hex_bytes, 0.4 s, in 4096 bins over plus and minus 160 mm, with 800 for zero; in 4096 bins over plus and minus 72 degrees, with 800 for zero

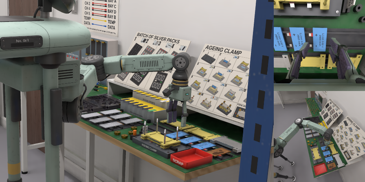R 187 548 1782, -1 100 -1, -62 0 78, 56. Base. Camera 1424, 1 23 97, 100 -4 0

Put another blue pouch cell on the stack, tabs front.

7E88058EA8077FB804878800800800
